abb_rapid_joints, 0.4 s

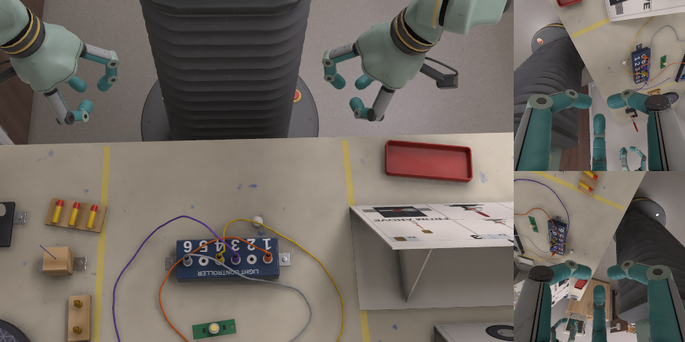R joints 107 57 -84 120 -96 102 44, 396 -197 283, 0 34 -94, -99 16 6, 27, tips 0 -21 133, 18 10 132, -19 11 133. L joints 93 53 -66 120 -105 114 44, 398 183 284, 0 -34 -94, 98 16 -6, 26, tips 0 21 133, 18 -10 133, -18 -10 133. Torso joints 366. Base. Camera 840 8 1055, -38 4 -92, 3 100 3
T_ROB_R: MoveAbsJ [106.6,57.4,-83.6,120.0,-95.6,102.2,43.5], vmax, fine, tool0;
T_ROB_R: g_MoveTo 26.6;
T_ROB_R: Set_thumb [0.0,-21.2,133.0];
T_ROB_R: Set_index [18.4,10.3,132.4];
T_ROB_R: Set_middle [-18.7,10.8,133.0];
T_ROB_L: MoveAbsJ [93.1,53.4,-65.7,119.8,-104.9,113.8,43.8], vmax, fine, tool0;
T_ROB_L: g_MoveTo 25.7;
T_ROB_L: Set_thumb [0.0,20.9,132.9];
T_ROB_L: Set_index [18.1,-10.1,132.7];
T_ROB_L: Set_middle [-18.1,-10.4,132.6];
Set_torso [366.0];
Set_base [0.0,0.0,0.0];

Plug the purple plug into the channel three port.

Stop;
